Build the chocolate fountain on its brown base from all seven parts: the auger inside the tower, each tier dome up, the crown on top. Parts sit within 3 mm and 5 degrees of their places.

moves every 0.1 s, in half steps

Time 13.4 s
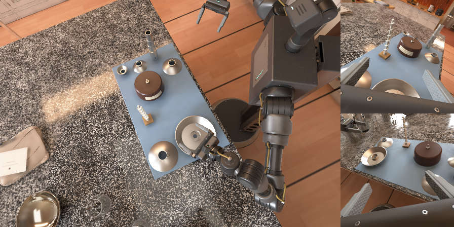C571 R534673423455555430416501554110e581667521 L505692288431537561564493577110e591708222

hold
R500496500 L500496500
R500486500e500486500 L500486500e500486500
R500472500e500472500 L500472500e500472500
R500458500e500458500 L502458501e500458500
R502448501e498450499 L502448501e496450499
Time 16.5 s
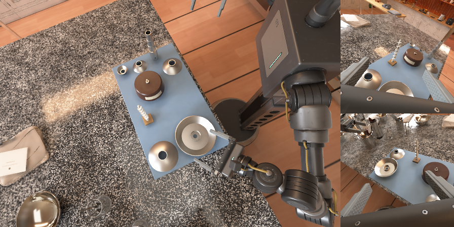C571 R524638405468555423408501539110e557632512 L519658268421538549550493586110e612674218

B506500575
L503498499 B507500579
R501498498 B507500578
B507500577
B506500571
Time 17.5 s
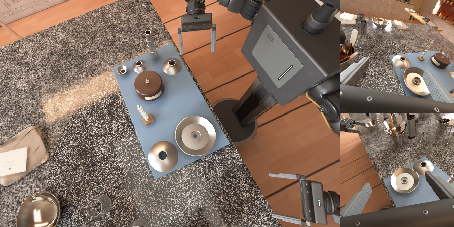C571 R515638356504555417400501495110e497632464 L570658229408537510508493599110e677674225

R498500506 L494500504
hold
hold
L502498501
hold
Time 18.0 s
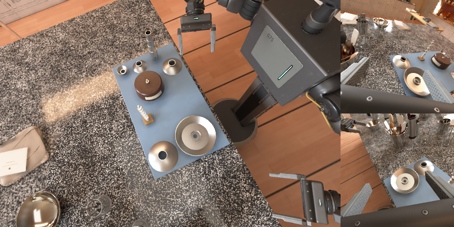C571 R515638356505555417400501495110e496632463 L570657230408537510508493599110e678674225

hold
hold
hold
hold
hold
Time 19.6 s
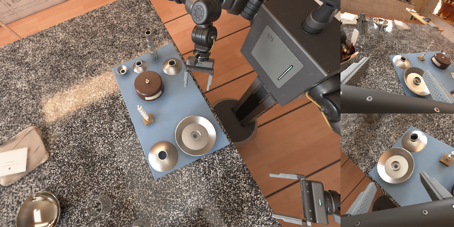C571 R516675335489581443403505525090e490618425 L570657230408538510508493599110e678673225

R502600442521516496500
R506600442520516497497e507526380
R506600442518514499500e515522387
R504598441516514498500e519530393
R504598441512512498500e518550406
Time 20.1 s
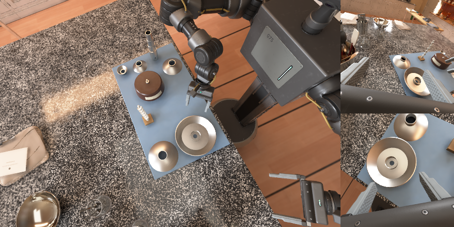C571 R517699320485590459407502538087e493623397 L570657229408538510508493599110e678673225

R507598440512510498500
R505600439510508497500
R505598439507508499500
R506592442504506500500
R506584448504504500500
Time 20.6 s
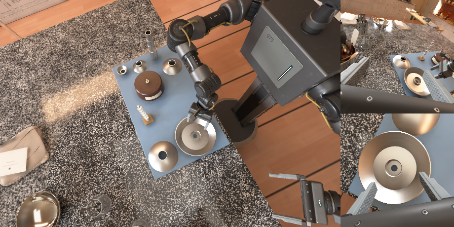C571 R518724305484593468411500545087e499639377 L570657229408538510508493599110e678673225

R503566460
R502550475
R501528487
hold
hold
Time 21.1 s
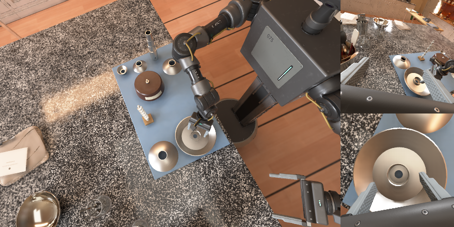C571 R518734299484594469411500545087e502648371 L570657229408538510508493599110e678673225

hold
hold
R498528495
R495556491
R493574491
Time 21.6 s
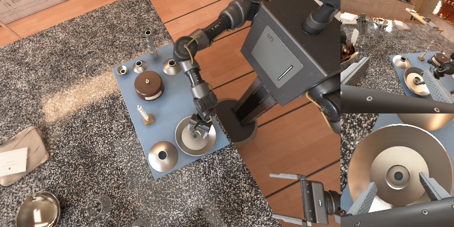C571 R518741298484594469411500545087e503652370 L570657229408537510508493599110e678673225

R494568489
R495558491
R499540493
R499520497
hold
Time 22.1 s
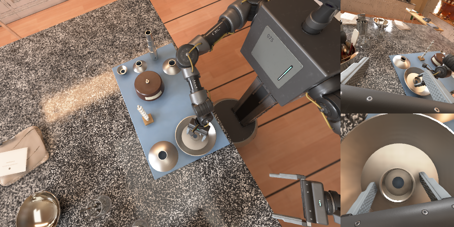C571 R517752296484594469411500545087e505660369 L570657229408537510508493599110e678673225

hold
R499500502498500499466
hold
R500500500500500500500
hold
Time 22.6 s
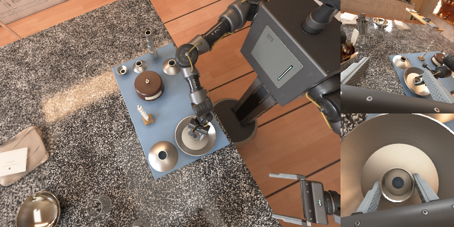C571 R517752296484594468411500545063e505661369 L570657230408537510508493599110e678673225

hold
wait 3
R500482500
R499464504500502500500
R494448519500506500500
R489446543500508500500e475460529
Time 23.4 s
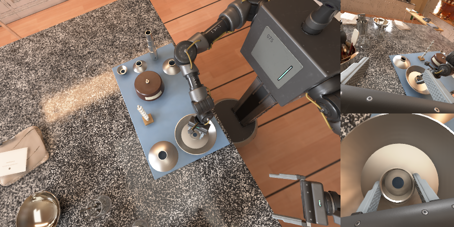C571 R516746299483594469412500548063e504657370 L570658229408537510508493599110e678673225

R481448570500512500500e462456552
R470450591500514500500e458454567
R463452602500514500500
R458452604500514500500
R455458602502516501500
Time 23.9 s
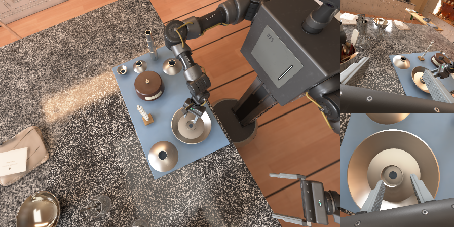C571 R508733321479593470418500557053e493647387 L570657230408537510508493599110e678673225

R462468579503512499500
R479484541501506498500
hold
hold
R511506483500494500517
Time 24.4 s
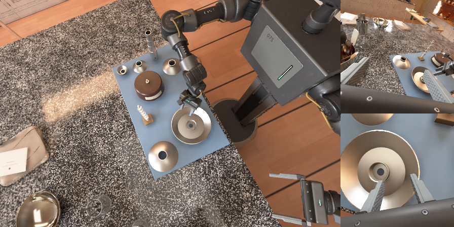C571 R504730328479593471420500561053e490643397 L570657229408537510508493599110e678673225

R522510468503488499535
R531516454503482499500
R534518449503480499500
R531516454502480501500
R524512462500484500500
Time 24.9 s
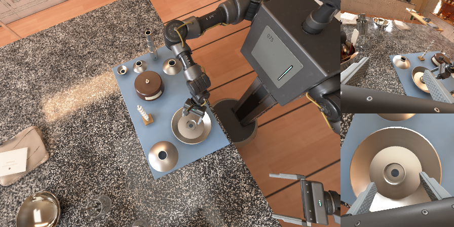C571 R511734317484594471412500548088e493646388 L570657229408538510508493599110e678673225

R512506481
R505502493
hold
hold
hold
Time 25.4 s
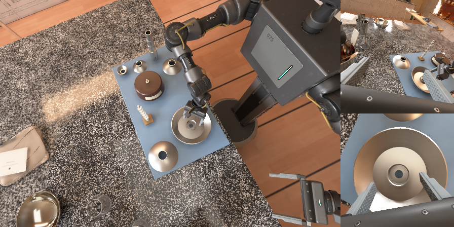C571 R513735316485594470411500546088e494647386 L570657230408538510508493599110e678673225

R497528497
R494556493
R495574491502498501500
R493568491
R494556493
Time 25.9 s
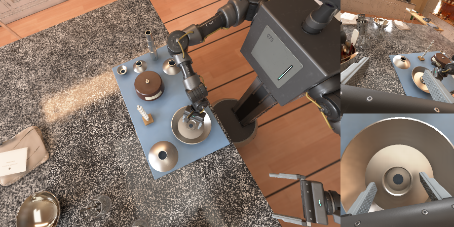C571 R511749314485594471411499545088e496656384 L570657229408538510508493599110e678673225

R498540495
R499520497
hold
hold
R500500500498500499465
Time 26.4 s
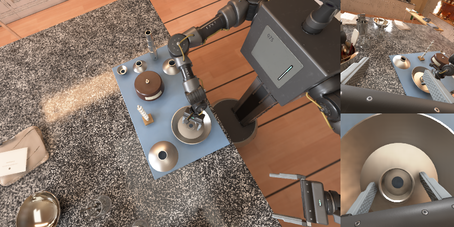C571 R511752313484594470411499545088e497661384 L570657230408537510508493599110e678673225

hold
hold
hold
hold
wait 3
R502482501500502500500
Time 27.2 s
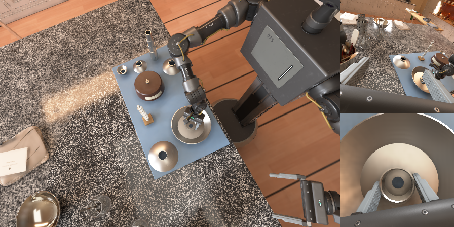C571 R511752313485594470411500545063e496661384 L570657229408537510508493599110e678673225

R500464504500504500500
R495446517500508500500e491456507
R489440539500514500500
R478436565500520500500
R471436583500522500500
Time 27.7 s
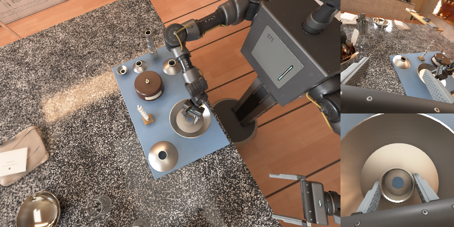C571 R508739322481594472417500555063e493652389 L570658229408537510508493599110e678673225

R463436593500524500500
R460438594500524500500
R455440592502524501500
R451442590502524501500e486446583
R443444587500526500500e490450589
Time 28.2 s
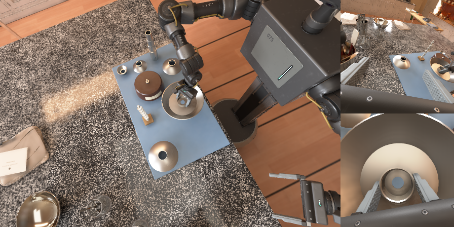C571 R497725344476594476430500571063e488640409 L570657229408537510508493599110e678673225

R436450589500526500500e495456593
R427458585500524500500
R421464583500524500500
R413472577500526500500
R409480571502526501500
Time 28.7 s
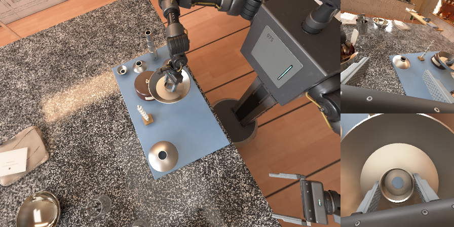C571 R478716365472594482447500585063e487633432 L570657230408537510508493599110e678673225

R403490564502524501500
R402496556499524502500
R402504551499524502500e505502530
R407506544499522502500
R416508533499520502500
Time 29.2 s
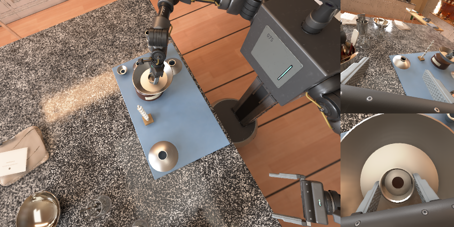C571 R454717378469594488464500593063e489633442 L570657230408538510508493599110e678673225

R430508524500516500500
R448512516502510501500
R464514509
R481516503499502502500
R496512500
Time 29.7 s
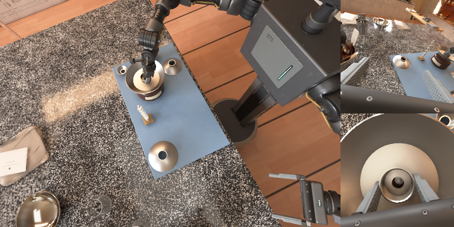C571 R443721381468594490471500596063e488637441 L570657229408538510508493599110e678673225

R502506501
hold
hold
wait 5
R503498499
R503500499499500502500
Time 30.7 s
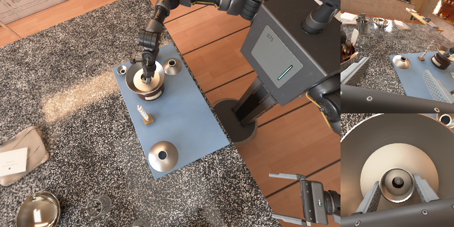C571 R444722381468594490471500596063e488637441 L570657230408538510508493599110e678673225

R500504500
R499508502
R502508501
R502508501
R502508501
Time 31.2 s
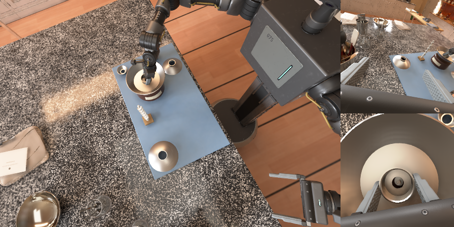C571 R444724381467594490471500596063e488639441 L570657230408538510508493599110e678673225

R502510501
R502508501
R500508500
R500508500
R503508499
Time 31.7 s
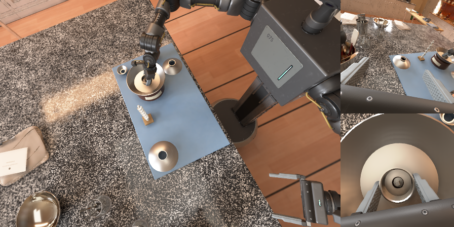C571 R443727381467594490471500596063e488641441 L570657230408538510508493599110e678673225

R503508499
R502508501
R502508501
R502508501
R502508501
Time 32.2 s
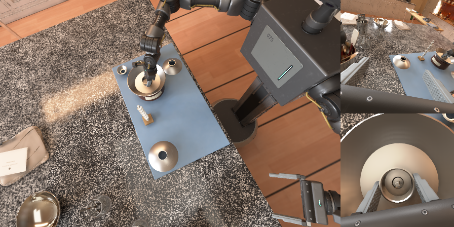C571 R444730381467594490471500596063e488642440 L570657230408538510508493599110e678673225

R500508500
R500504500
hold
hold
R502502501
hold
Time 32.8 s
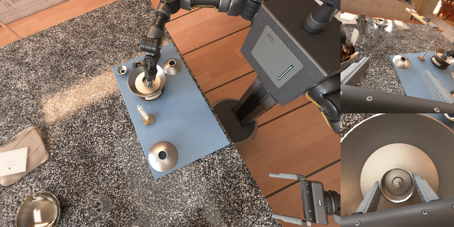C571 R444731381467594490471500596063e488643440 L570657230408538510508493599110e678673225

R500498500
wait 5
R500500500500500500521
hold
R502500501
hold
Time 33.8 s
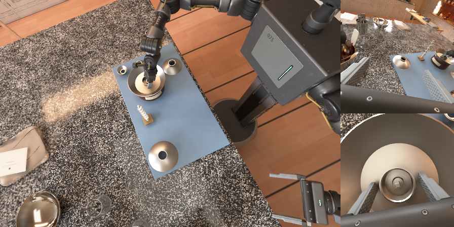C571 R444731381467594490471500596084e488643440 L570657229408537510508493599110e678673225

hold
R500500500
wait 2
R504474501
R508448501500498500493
R506426490499492502500
R506422474499484502483
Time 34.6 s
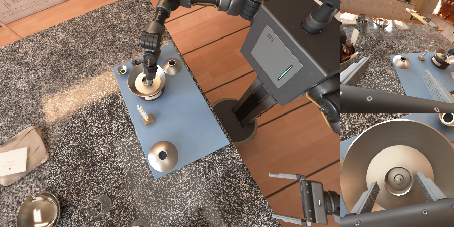C571 R445723381467594489469500595077e488639442 L570657230408538510508493599110e678673225

R502416447499476502500
R501416423499470502490
R501418408499470502500
R502420404499470502493
R502420404499470502500
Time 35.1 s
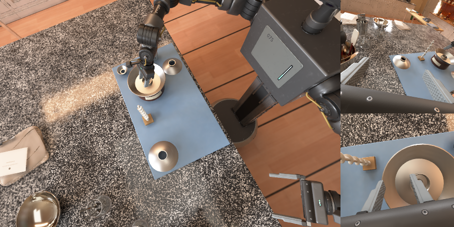C571 R445702362469593481447500585050e488627431 L570657229408538510508493599110e678673225

R502424404499468502500e508450426
R502424399499468502500
R502432399499470502500
R502442399497474501500
R502458408497478501500
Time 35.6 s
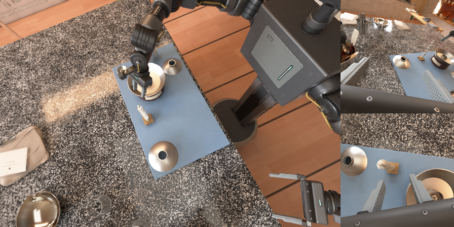C571 R446685337474593472427500569050e491617411 L570657229408538510508493599110e678673225

R500480429499486502500
R498498456499494502500
R497504480
hold
hold
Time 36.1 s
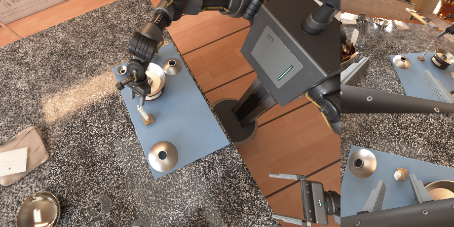C571 R445682326475592470423500564050e493616400 L570657229408538510508493599110e678673225

hold
hold
R497526497
R492552493
R489578489
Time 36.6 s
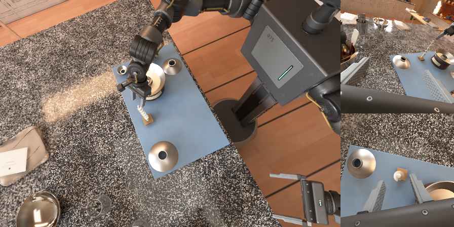C571 R445687326475592470423500564050e493619400 L570657229408537510508493599110e678673225

R487584488
R489580489
R491568490
R494548493
R497534497
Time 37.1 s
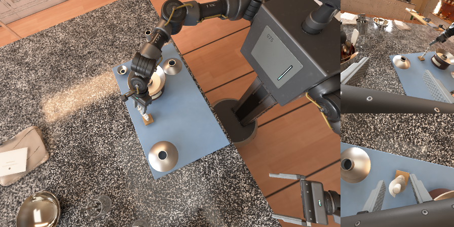C571 R442705323475592470423500564050e491631396 L570657229408538510508493599110e678673225

R498516499
hold
hold
R500500500500500500465
hold
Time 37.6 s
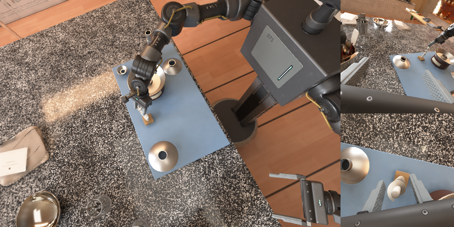C571 R442707323475592470423500564045e491632395 L570657230408537510508493599110e678673225

hold
hold
hold
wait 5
R499500502
hold
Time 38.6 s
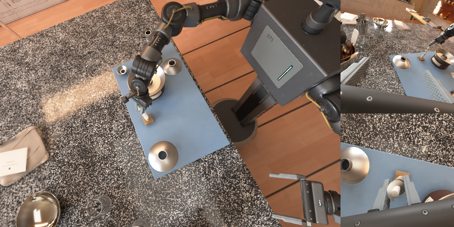C571 R442707323475592470423500564025e491632395 L570657229408537510508493599110e678673225

hold
hold
R499482502
R499462502
R500436506
R502420516
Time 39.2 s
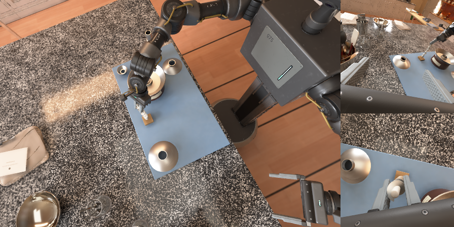C571 R442701324475592470423500564025e492628396 L570657229408538510508493599110e678673225

R501406535500502500500
R502404555500504500500
R501410572
R501420582501502498500
R501440595501504498500
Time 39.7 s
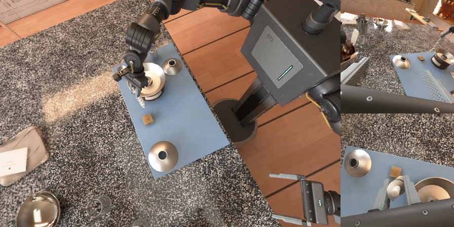C571 R442679337474592471424500565025e492615410 L570657229408537510508493599110e678673225

R501460606
R501480610500502500500e502486608
R501496615500502500500e505494610
R501506610501504498500
R500512601
